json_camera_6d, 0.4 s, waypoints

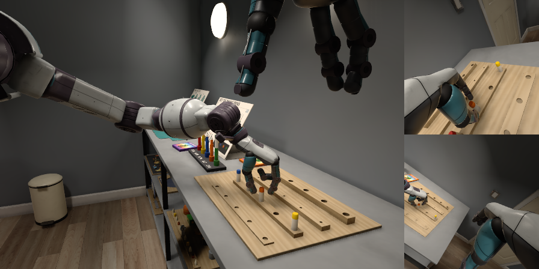R 115 -66 307, 2 97 23, 93 -10 35, 119, tips 21 -14 152, 30 130 154, 6 130 155. L 187 169 799, 5 97 23, -98 0 21, 16, tips 22 -32 153, 23 -84 155, 9 -54 93. Base. Camera 415, -2 -97 -23
{"right": {"position": [0.115, -0.066, 0.307], "rotation": [-0.368, -0.212, 0.905, 0.930, -0.102, 0.354], "gripper": 0.119, "thumb": [0.021, -0.014, 0.152], "index": [0.030, 0.130, 0.154], "middle": [0.006, 0.130, 0.155]}, "left": {"position": [0.187, 0.169, 0.799], "rotation": [-0.206, 0.239, -0.949, -0.977, 0.003, 0.213], "gripper": 0.016, "thumb": [0.022, -0.032, 0.153], "index": [0.023, -0.084, 0.155], "middle": [0.009, -0.054, 0.093]}, "base": [0.000, 0.000, 0.000]}

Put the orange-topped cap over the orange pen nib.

{"right": {"position": [0.115, -0.066, 0.307], "rotation": [-0.368, -0.212, 0.905, 0.930, -0.102, 0.354], "gripper": 0.119, "thumb": [0.021, -0.014, 0.152], "index": [0.030, 0.130, 0.154], "middle": [0.006, 0.130, 0.155]}, "left": {"position": [0.187, 0.168, 0.799], "rotation": [-0.206, 0.240, -0.949, -0.977, 0.003, 0.213], "gripper": 0.008, "thumb": [0.022, -0.037, 0.153], "index": [0.024, -0.078, 0.155], "middle": [0.009, -0.054, 0.093]}, "base": [0.000, 0.000, 0.000]}
